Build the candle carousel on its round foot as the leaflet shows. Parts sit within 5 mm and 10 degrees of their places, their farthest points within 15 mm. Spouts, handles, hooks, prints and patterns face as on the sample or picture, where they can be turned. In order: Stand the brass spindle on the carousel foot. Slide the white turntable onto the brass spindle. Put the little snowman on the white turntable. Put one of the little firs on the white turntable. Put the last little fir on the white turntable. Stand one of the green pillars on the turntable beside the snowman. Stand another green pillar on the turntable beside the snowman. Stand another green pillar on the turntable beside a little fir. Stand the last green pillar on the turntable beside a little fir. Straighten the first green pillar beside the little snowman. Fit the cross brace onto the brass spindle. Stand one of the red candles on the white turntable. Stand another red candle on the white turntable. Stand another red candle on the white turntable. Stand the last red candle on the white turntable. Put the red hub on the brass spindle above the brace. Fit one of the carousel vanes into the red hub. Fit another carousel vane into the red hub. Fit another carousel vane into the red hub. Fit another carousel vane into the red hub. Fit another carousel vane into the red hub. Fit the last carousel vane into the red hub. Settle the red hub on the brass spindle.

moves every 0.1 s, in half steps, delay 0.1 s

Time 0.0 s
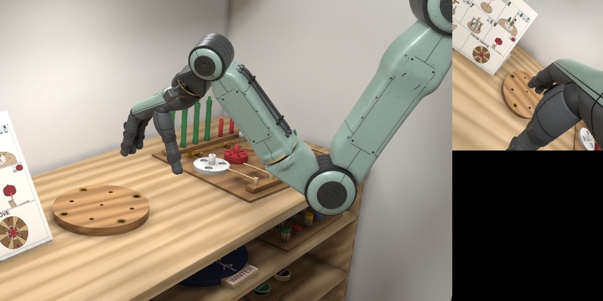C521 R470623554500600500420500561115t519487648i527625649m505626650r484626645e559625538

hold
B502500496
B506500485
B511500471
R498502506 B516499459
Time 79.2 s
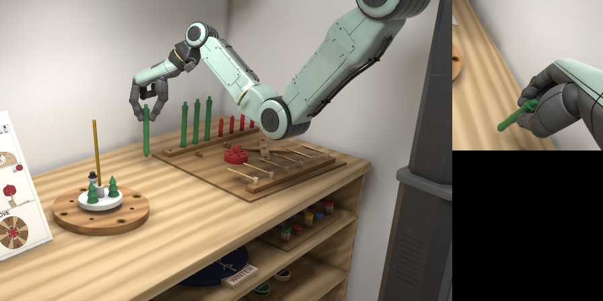C521 R452639662494600502400494504006t520543648i532571650m508565649r487551568e541615607

R439498395497470500500
R438498392497470500500
R437498394499470501500
R439500395499468501500
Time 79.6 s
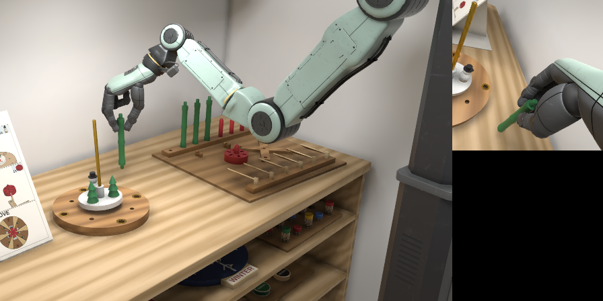C521 R438639638494600500402494481006t520543648i532571650m508565649r487551568e534614600

R439498395497466500500
R437498397497466500500
R439500398496460502500
R445502406496454502500
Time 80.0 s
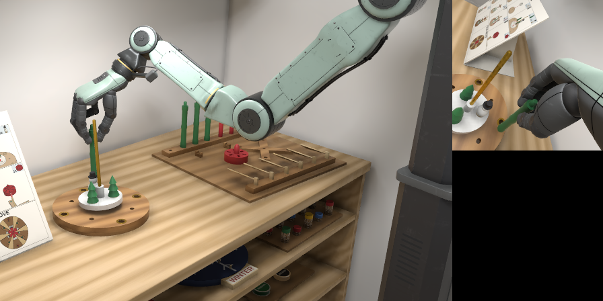C521 R425639614495600497411494454006t520543648i532571650m508565649r487551568e524609595

R460506428497454500500
R474508454497458500500
R486510477497468500500
R495512490499480499500i497486494m499494497
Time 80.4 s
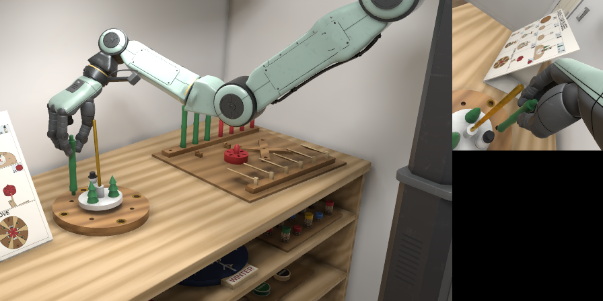C521 R418641602497600494430494429006t520543648i532571650m508565649r487551568e514601595

R498510496
hold
hold
Rt502512496i497490496m500497499
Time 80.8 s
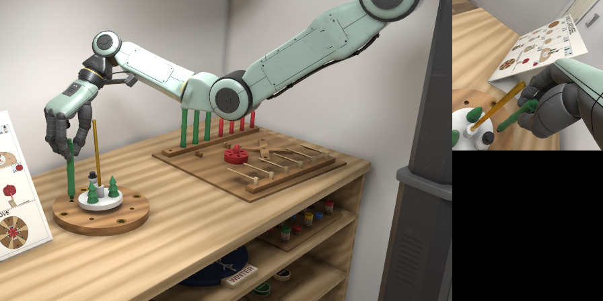C521 R418642602498600494432494427005t519543648i532571650m508564649r487551568e513600595

Rm500498499
R501504501499500501500
R501506501497500503500
R501506501
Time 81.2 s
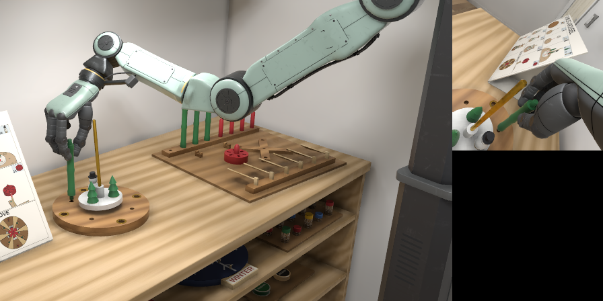C521 R418643602497600493432493427006t519543648i531571650m508565649r487551568e513600596

R501504501
R500504500
R500506500
R500506500
